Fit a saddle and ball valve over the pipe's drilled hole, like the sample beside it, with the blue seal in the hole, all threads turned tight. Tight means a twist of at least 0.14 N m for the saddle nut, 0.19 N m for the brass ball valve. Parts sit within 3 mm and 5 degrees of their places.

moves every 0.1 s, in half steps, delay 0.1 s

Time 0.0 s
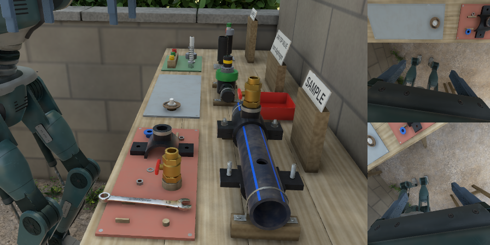C525 R419537446499600500472500404110e352468417 L459541505500600499472499404110e460497579

hold
B500499501
B501497502
B502494504
B502491507
B503488509
B504485511
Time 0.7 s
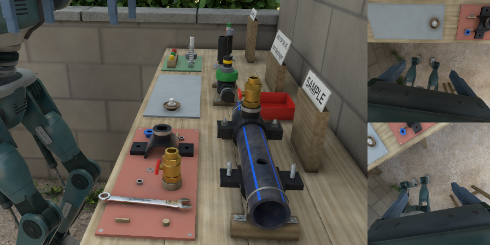C525 R420537445499600500473500404110e353468414 L459541504500600499473499404110e460497578

B505482513
B505479515
B506477517
B506475519
B507472521
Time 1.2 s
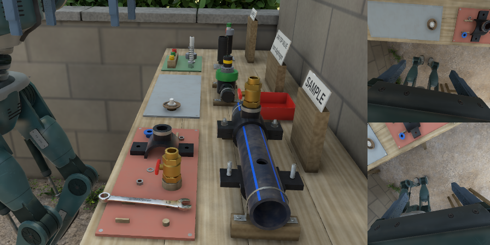C525 R423537439499600500477500403110e359468404 L460541499500600499478499403110e457497573

B508470522
B509468524
B509466525
B509465526
B510464527
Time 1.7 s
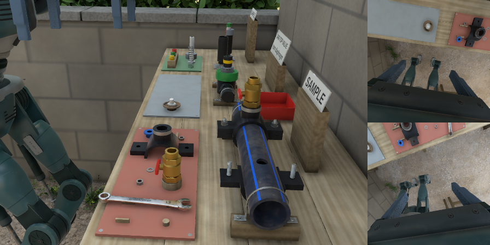C525 R432537427499600500486500401110e369468387 L462541490500600499487499401110e453497564

B510462528
B510461529
B511460529
B511460530
B511460530
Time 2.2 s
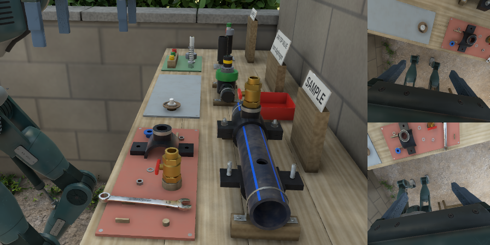C525 R442537414499600500497500400110e384468368 L466541480500600499497499400110e449497553

B511460530
B511460530
B511460530
B511461529
B510462528
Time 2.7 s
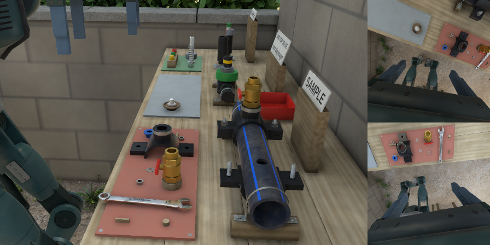C525 R455537402499600500508500400110e402468350 L471541471500600499508499400110e446497541

B510463528
B509464527
B509465526
B509467524
B509469523
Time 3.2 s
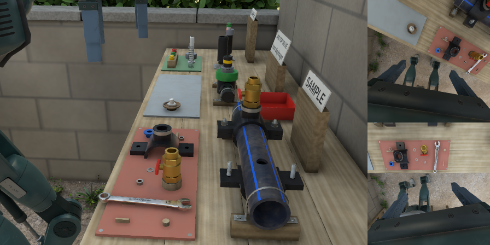C525 R467537392499600500518500402110e420468335 L477541462500600499518499402110e445497530

B508471521
B507474520
B506476518
B505478516
B504481514
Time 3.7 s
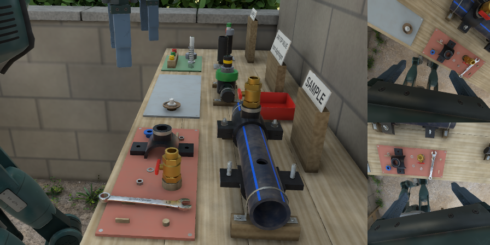C525 R478537385499600500525500403110e435468325 L482541456500600499526499403110e444497521

B504484512
B504487510
B503490508
B502492505
B501495503
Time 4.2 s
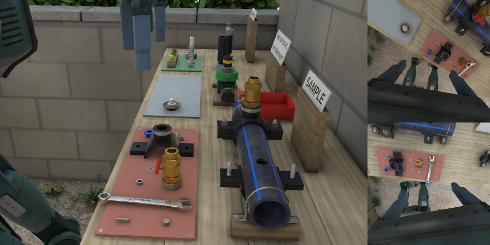C525 R484537382499600500529500404110e444468320 L484541453500600499530499405110e445497516

hold
hold
hold
hold
R501500496500502500500
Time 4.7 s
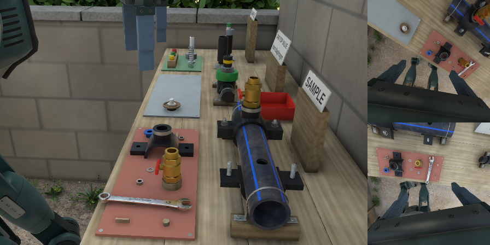C525 R484537382499600500530500405110e445468319 L485541452500600499530499405110e445497515

R504500489502506500500
R506498483504508497500
R507498477504512497500e481508483
R508498473504514497500e477508481
R511500468506518497500e476514473
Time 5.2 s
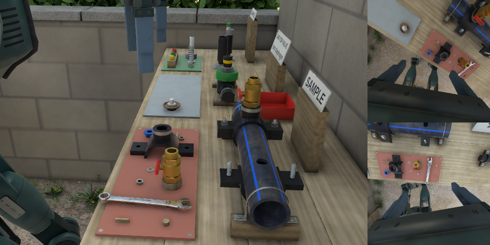C525 R485536379500600501526501403110e442470316 L485541452500600499530499405110e445497515

R510502462508520497500e475522467
R508504458510522499500e473526466
R508508458510524499500e470532464
R508512458512524498500e472538464
R504516461514524500500
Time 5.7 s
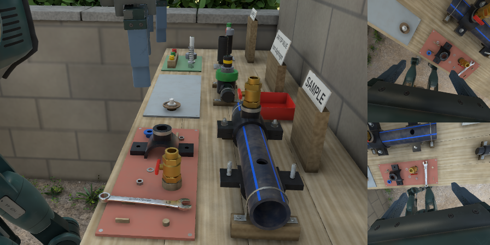C525 R488537369503600509506509401110e435476308 L485541452500600499530499405110e445497515

R503520465514524502500
R501526469515522504500
R503532477517520504500e485562466
R502536486517518506500e493570467
R499540496517516508500e500570474
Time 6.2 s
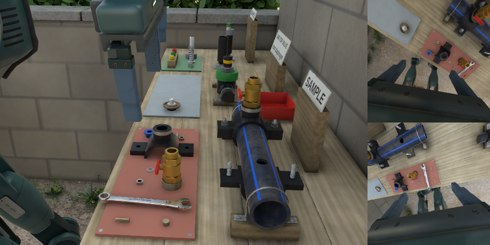C525 R489543360505597523485523404110e429490298 L485541452500600499530499405110e445497515

R499542506518514509500e507570479
R499544518516510510500e516570483
R500544528514506510500e525570488
R500542538513502508500e532568495
R499538547511498508500e538560500
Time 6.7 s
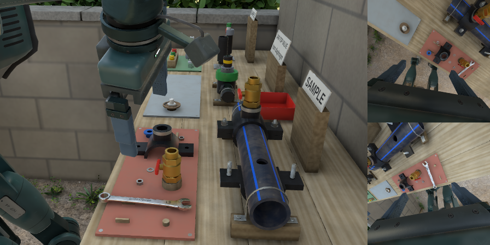C525 R488554363500593537472536411110e432509293 L485541452500600499530499405110e445497515

R496536553507494509500e548548509
R494534555503492508500e553542514
R495532557501492506500e555538518
R494526555499490504500e556524524 Le500498498
R492524554494488503500e558514526
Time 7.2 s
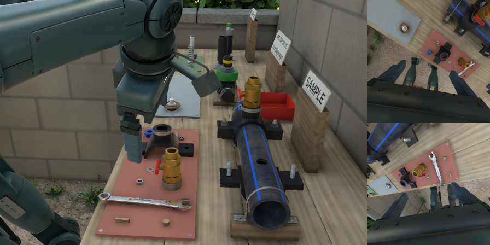C525 R488564377492590542473539412110e445522295 L485541452500600499530499405110e445497515

R492520554490486501500e564500533 Le500502500
R491520548488486500500e562492533
R493518535488488498500e551486529
R494516527485490496500e545478532 Le500500500
R497514521483490494500e541472532
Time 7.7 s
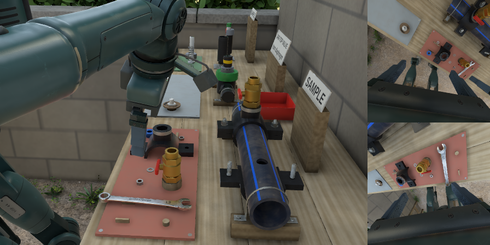C525 R486569388487593535482532407110e460522303 L485541452500600499530499405110e445497515

R500512514481492493500e537468531
R501510508481494493500e530464528
R504508501482494491500e524464527
R506506497482496491500e520466523
R507504495485498492500e515466522
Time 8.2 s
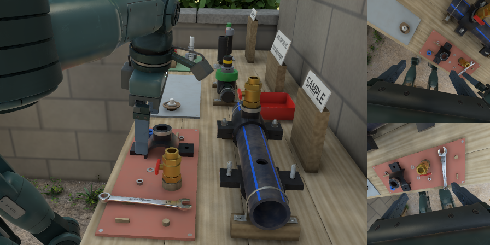C525 R485572392490598518491517402110e469514311 L485541452500600499530499405110e445497515

R507504493485498492500e513468520
R509502493487498492500e508470515
R509502491489498494500e506476513
R507500493491500495500e503480508
R505500493493500497500e503486508
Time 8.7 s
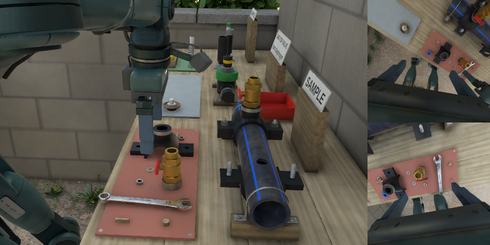C525 R488574390498600503495503400110e472506316 L485541452500600499530499405110e445497515

R501500496495500497500e501490504
hold
R500500500
hold
hold
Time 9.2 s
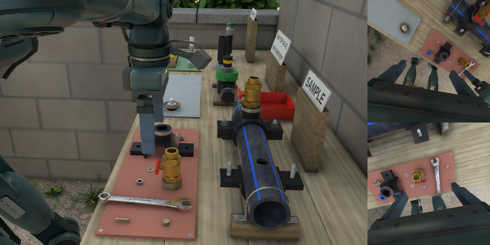C525 R488573389500600500494500400110e472504317 L485541452500600499530499405110e445497515

R498496514500500502460 L497500509
R495494531500500502460 L494500517
R491496560500500500460 L489500534
R488500585500500500460 L485500549
R485506599500500500460 L480500566
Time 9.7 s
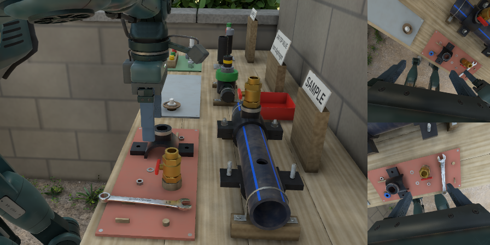C525 R487573398500600500494500400083e476502323 L483541457500600499530499405110e443498518

R483510604502500500463e546484602 L477500576
R483516604e538486607 L474500581
R485518603e531492609 L474500581
R485526601 L474500581
R485532599 L475500579
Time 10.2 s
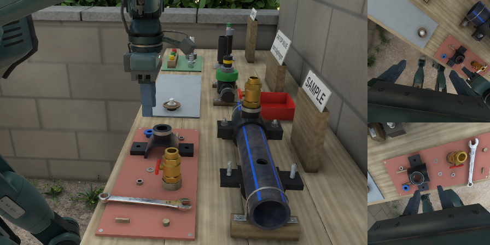C525 R483576425500600500494500400042e488498351 L477541477501600499530499405110e431500533

R486542595 L477500572
R487550587 L480502566
R490556566 L484500553e461504524
R495558545 L488500540
R497546523 L492498526
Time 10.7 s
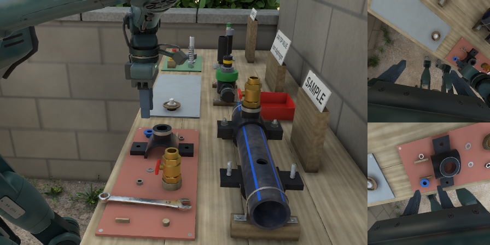C525 R480588446500600500494500400042e491505377 L472541494501600499530499405110e418504543

R499530508 L494500517
R500514502
hold
hold
hold
hold
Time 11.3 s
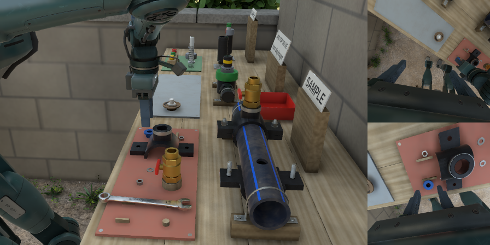C525 R479595449500600500494500400042e491510381 L471541498501600499530499405110e415504545

R504508499
R506520499
R506532501
R504536501
R502530500
R502520500
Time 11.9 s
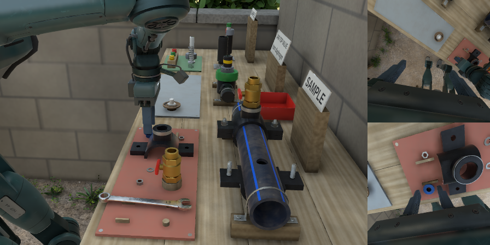C525 R480599449500600500494500400042e492513382 L471541497501600499530499405110e415504545

R500510500
R500504500
hold
R500500500500500500479
hold
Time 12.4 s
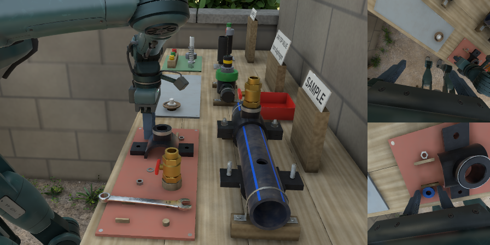C525 R481603449500600500494500400042e492515383 L471541498501600499530499405110e415504545

hold
hold
hold
hold
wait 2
R502482500e498484500
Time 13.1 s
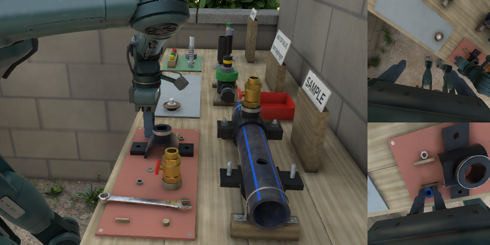C525 R481603449500600500494500400022e492515383 L471541497501600499530499405110e415504545

R505462495
R515438481
R529422463
R549420446 L500500500
R559432434
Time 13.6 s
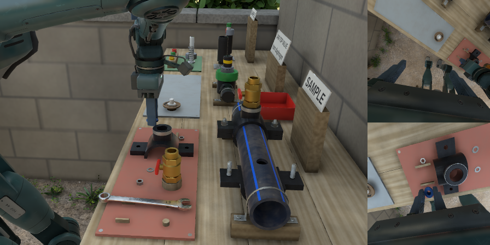C525 R484591445500600500494500400022e492507376 L471541498501600499530499405110e415504545

R564444426
R567452421498498500500e490482421
R571460421e487486425
R573466418e485494429
R572474416e484500434
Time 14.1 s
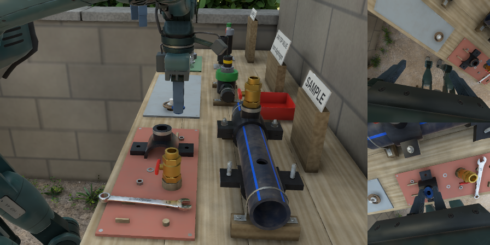C525 R501577426500600500495500400022e490501354 L471541498501600499530499405110e415504545

R574476416e483500440
R574482416e484506448
R574486416e485508454
R574492414e486510462
R574496416e489510469
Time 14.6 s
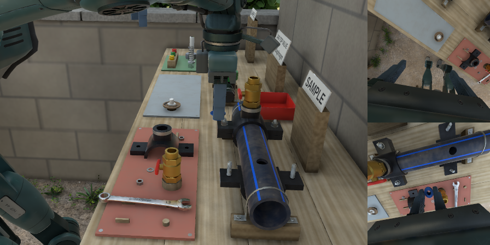C525 R520571404500600500495500400022e485502339 L471541498501600499530499405110e415504545

R567504423
R557512435
R538518456
R521518477
R507512493
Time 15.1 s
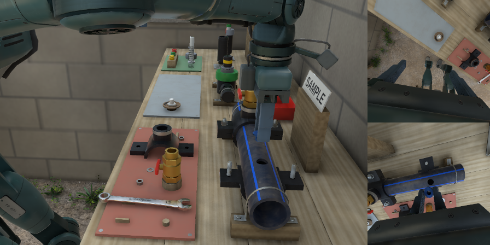C525 R536572386499600500495500400022e484506333 L471541498501600499530499405110e415504545

hold
hold
hold
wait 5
R500506500
R500514500
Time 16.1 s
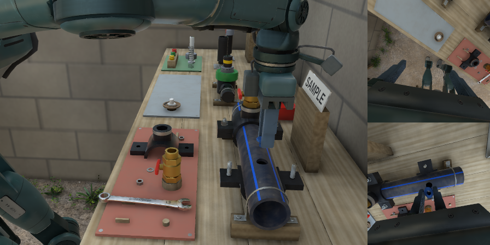C525 R537574385500600500495500400022e484507333 L471541498501600499530499405110e415504545

R498522500
R496526499
R498528498
R500528500
R500522500
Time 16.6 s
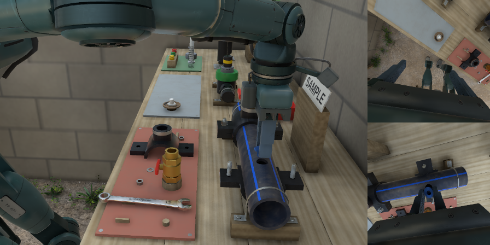C525 R537580384500600500495500400022e484509333 L471541498501600499530499405110e415504545

R500514500
R500506500
hold
hold
hold
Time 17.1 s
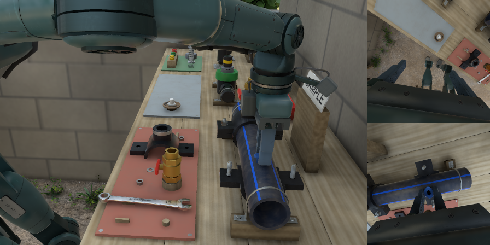C525 R537582385500600500495500400022e485510333 L471541498501600499530499405110e415504545

hold
R498504500500500500515
hold
hold
hold
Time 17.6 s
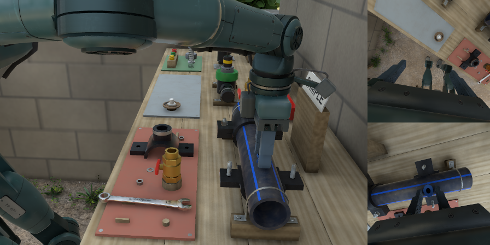C525 R536583385500600500495500400036e485510333 L471541498501600499530499405110e415504545

R500494500
R500488500
R500484500
R500484500
R500486498
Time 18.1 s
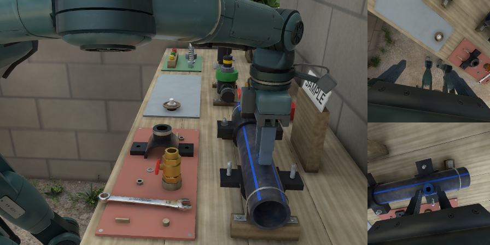C525 R537581385500600500495500400037e484510333 L471541498501600499530499405110e415504545

hold
hold
R500500502500500500476
hold
hold
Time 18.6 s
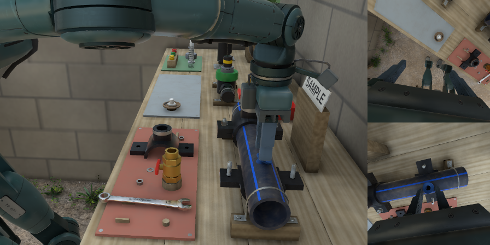C525 R536579385500600500495500400027e484509333 L471541498501600499530499405110e415504545

hold
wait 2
R500502500
R500506500
R500508500
R500506500
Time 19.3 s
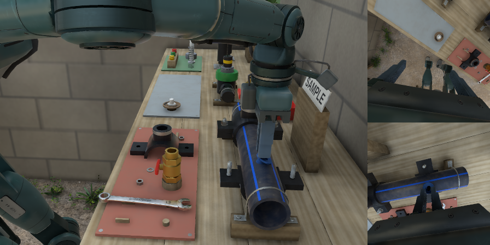C525 R536580385500600500495500400013e484509333 L471541498501600499530499405110e415504545

R500504500
R500504500
R500506500
hold
R500500500
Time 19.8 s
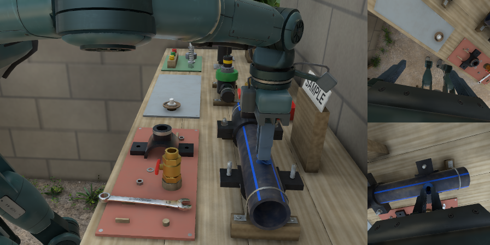C525 R536581385500600500495500400013e484510333 L471541498501600499530499405110e415504545

hold
hold
hold
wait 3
R502498500
R502494500500500502529
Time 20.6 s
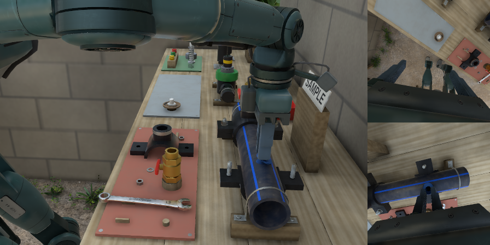C525 R536580385500600500495500400013e484510333 L471541498501600499530499405110e415504545

R502494500499500508500
R502498500500500516500
R502502500499500522500
R504504499500500526500
R504502501500500528500
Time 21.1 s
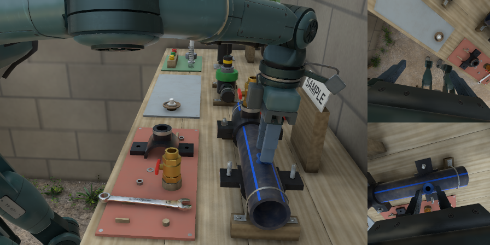C525 R537580384490599500495499400040e486511337 L471541498501600499530499405110e415504545

R504502501500500528500
R504502501498500529500
R504502499498500529500
R504502499500500524500
R502500500501500518500
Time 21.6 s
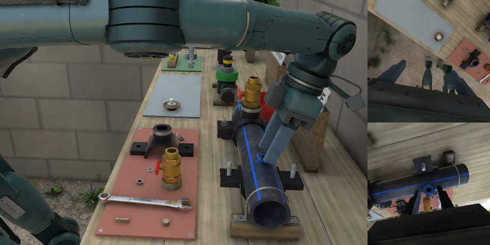C525 R538580385464593499496498400042e492516352 L471541498501600499530499405110e415504545

R502500500500500510500
hold
R500500500
hold
R500502500500500500500
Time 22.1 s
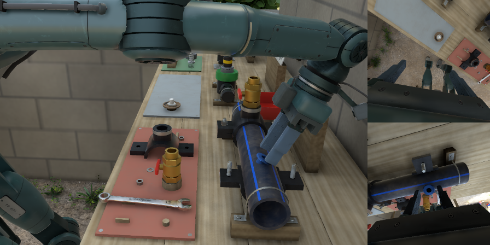C525 R539580385456590499496497400042e493520359 L471541498501600499530499405110e415504545

R496510501
R490518500
R492514499
hold
hold
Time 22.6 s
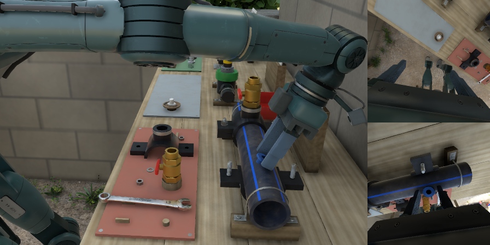C525 R537583385456590500496497400042e493520357 L471541498501600499530499405110e415504545

R500502500500500500479
hold
hold
hold
hold
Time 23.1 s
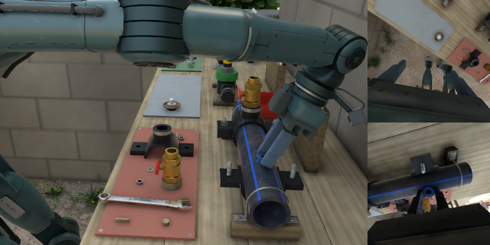C525 R537583385456590500496498400028e493520357 L471541498501600499530499405110e415504545

hold
R500496500500500500490
R500492500
R502492500499500492500
R500494500500500484500
R498494498501500478500
R498494498500500474500
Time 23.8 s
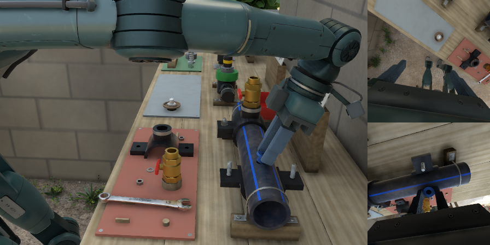C525 R537581385463593499496497400028e492518353 L471541498501600499530499405110e415504545

R498494498500500472500
R498492500502500471500e480468450
R498492500502500471500e479470455
R498492500502500471500e479482457
R500494500500500476500
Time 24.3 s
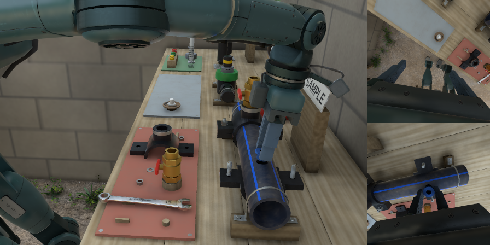C525 R537580385488599500495499400028e487510339 L471541498501600499530499405110e415504545

R500494500501500482500
R500496500500500490500
hold
R500500500
hold
hold
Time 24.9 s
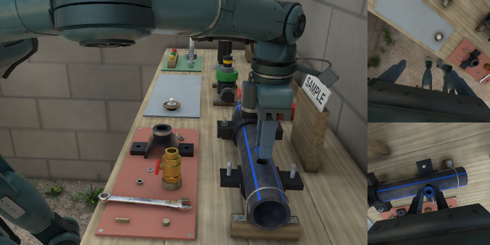C525 R537579384500600500495500400028e484509333 L471541498501600499530499405110e415504545

R500504500
R500510500
R500516502
R500518502
R500514500
R500510500
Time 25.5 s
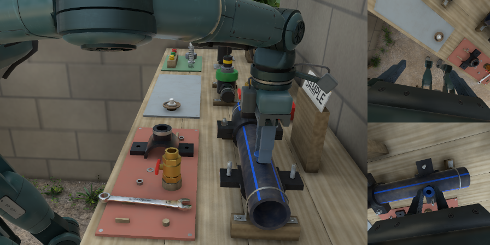C525 R537581385500600500495500400028e485510333 L471541498501600499530499405110e415504545

hold
hold
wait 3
R500508500
R500512500
R500516500
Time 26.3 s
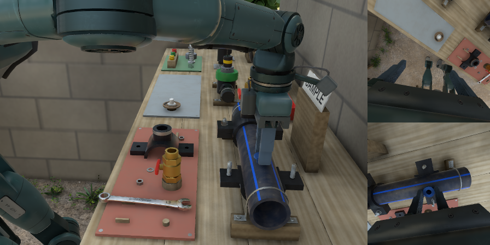C525 R537582385500600500495500400028e485510333 L470541498501600499530499405110e415504545

R500516500
R500520500
R500524498
R500528498
R500528500
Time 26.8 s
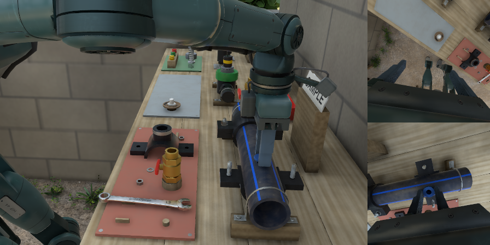C525 R537583385500600500495500400028e485511333 L470541498501600499530499405110e415504545

R498528500
R502502500500500500500
R500502500
hold
hold
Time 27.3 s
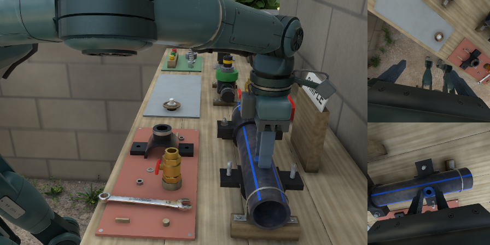C525 R537584385500600500495500400028e485511333 L471541498500600499530499405110e415505545

hold
hold
R500502500500500500512
R498502500
hold
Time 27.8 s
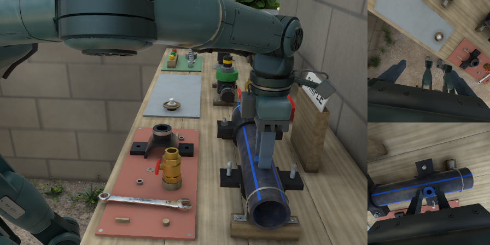C525 R537583385500600500495500400037e485511333 L471541498501600499530499405110e415504545

hold
hold
hold
R500496498
R500492498
R502488500
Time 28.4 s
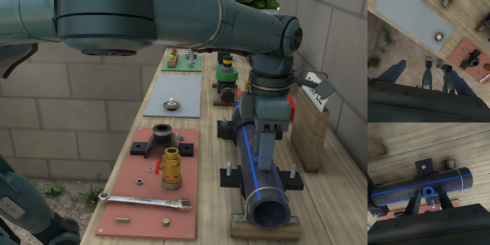C525 R536583385500600500495500400040e485511333 L471541498501600499530499405110e415504545

R502490500
hold
R500498500
R500500500500500500473
hold
